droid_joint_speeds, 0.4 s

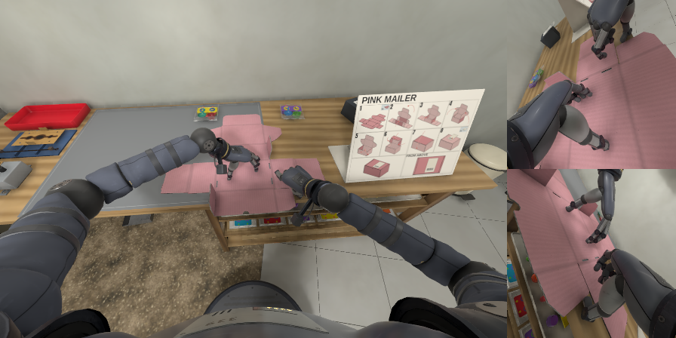R joints 17 45 -46 121 14 -48 18, 487 -135 10, 37 -2 -93, 72 64 27, 35, tips 13 12 111, 15 80 111, 6 44 74, -10 40 66, -21 39 59. L joints 58 29 -73 87 74 -52 -19, 549 24 15, 2 -1 -100, -37 93 -2, 94, tips 15 8 124, 21 -98 126, 4 -104 124, -12 -101 121, -28 -99 105. Torso joints 636. Base. Head -2 52. Camera 122 -3 581, 62 -2 -79, -3 -100 0

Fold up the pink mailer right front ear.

[0.05, 0.00, 0.01, 0.07, 0.04, -0.11, 0.00, 0.65, 0.005, 0.001, -0.002, 0.000, 0.000, 0.000, 0.000, 0.000, 0.000, 0.000, 0.000, 0.000, 0.000, 0.000, 0.000, 0.00, 0.01, 0.00, 0.01, 0.00, 0.00, 0.00, 0.17, 0.000, 0.007, -0.001, 0.000, -0.005, -0.001, -0.002, -0.002, 0.000, 0.000, 0.000, 0.000, 0.000, 0.000, 0.000, 0.000, 0.000, 0.000, -0.002, 0.00, 0.00]
